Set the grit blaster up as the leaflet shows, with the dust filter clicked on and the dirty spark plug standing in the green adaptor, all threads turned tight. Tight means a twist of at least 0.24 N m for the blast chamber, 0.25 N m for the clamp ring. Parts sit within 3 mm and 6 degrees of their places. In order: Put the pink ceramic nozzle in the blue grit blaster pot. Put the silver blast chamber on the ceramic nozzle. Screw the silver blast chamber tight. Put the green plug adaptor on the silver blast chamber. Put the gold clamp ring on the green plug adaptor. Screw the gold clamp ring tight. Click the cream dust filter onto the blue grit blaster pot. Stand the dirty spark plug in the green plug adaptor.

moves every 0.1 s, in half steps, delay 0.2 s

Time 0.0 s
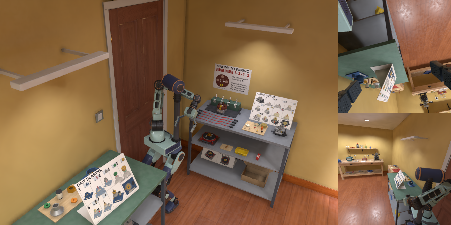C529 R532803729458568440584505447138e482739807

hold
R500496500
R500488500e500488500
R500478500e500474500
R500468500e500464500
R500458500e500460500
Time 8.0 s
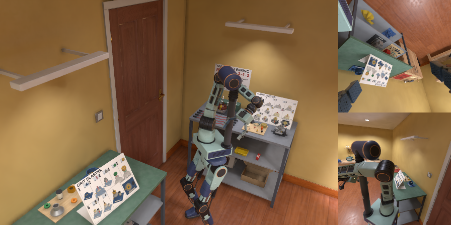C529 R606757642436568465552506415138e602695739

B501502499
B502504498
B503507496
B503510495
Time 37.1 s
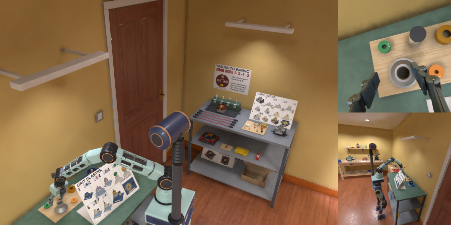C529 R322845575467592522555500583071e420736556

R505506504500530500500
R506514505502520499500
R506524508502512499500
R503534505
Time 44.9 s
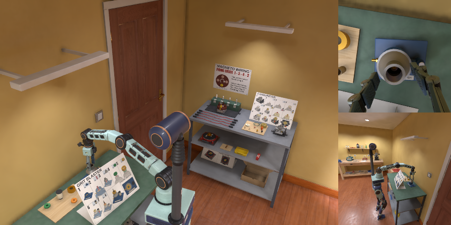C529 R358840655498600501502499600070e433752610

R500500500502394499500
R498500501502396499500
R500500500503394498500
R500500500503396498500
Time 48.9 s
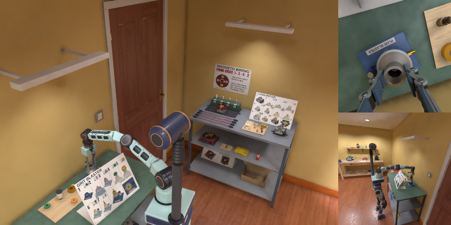C529 R358841655498600501436500423042e438760618

R500504500498610504500
R500502500498612504500e501494502
R500502500498612504500
R500502500496608505500
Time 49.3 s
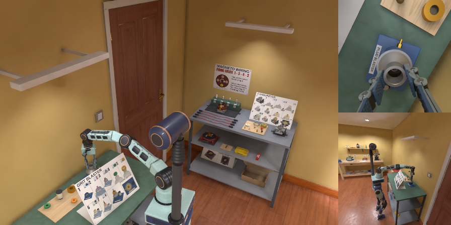C529 R357841655499600502400499493042e437758617

R500502500498608504500
R500502500498610504500
R500502500498610504500
R500502500498608504500
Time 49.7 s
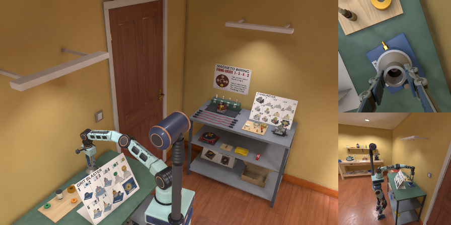C529 R357841655499600502428498569042e436758615

R500502500497608502500e502496499
R500502500497608502500
R499502498497610502500
R499500498497610502500
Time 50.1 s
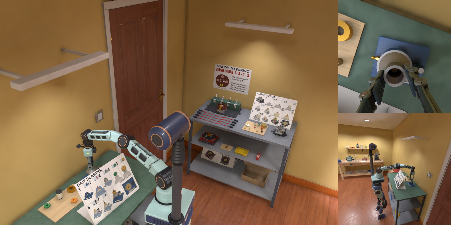C529 R357842655498600502503498600042e436756614

R499500498495610503500
R499500498496610505500
R499500498496608505500
R499500498496608505500
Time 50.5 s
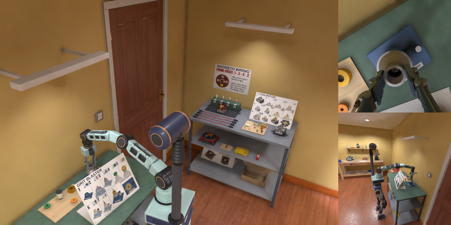C529 R358842656499600502577499564042e434755612

R499500498496610505500
R499500498496610505500e500496500
R499500498496610505500
R498500497496608505500
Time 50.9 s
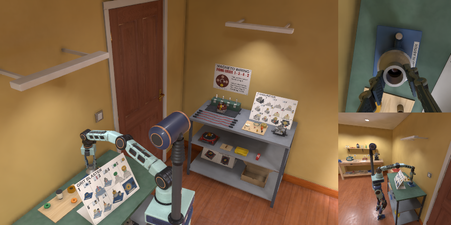C529 R358842656499600502599501487042e432754610

R498500497498610504500
R498500497498610504500
R498498497498608504500
R498498497498610504500
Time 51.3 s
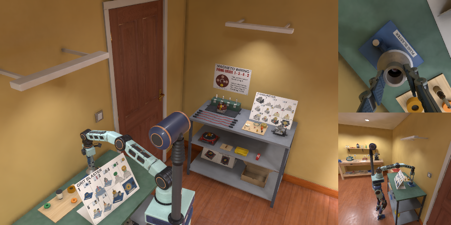C529 R358842656499600501556502417042e431754609

R498498497498586504500
R496498498499554503500
R496498498498534501500
R496498498498530501500
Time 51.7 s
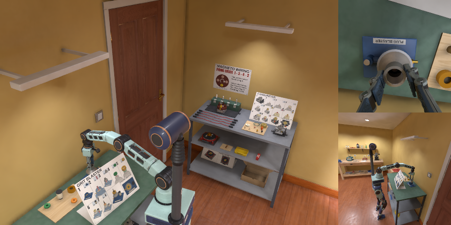C529 R358842656499600502483502402042e430753607

R496498498498530501500
R498500497498530501500e489498483
R499502496497528502500e475500464
R498500497498524501500e473508460
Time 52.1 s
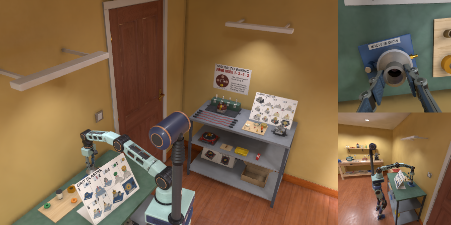C529 R358842656499600502458502409042e430753606

R495498496500512500500
hold
hold
R496498498500498500516
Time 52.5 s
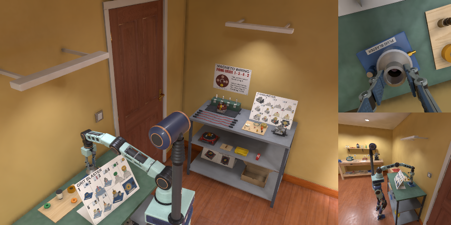C529 R358842656499600502443501418042e425754600

hold
R498500497
hold
R501500502500494500500
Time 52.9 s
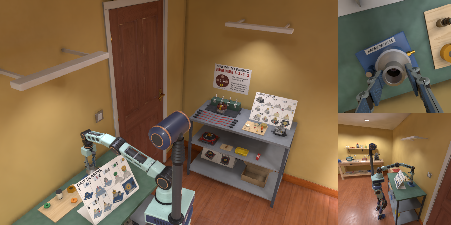C529 R357841655499600501444500417054e425754600

R501500502500478500500
R500500500502456499500
R500500500502426499500
R500500500502402499500
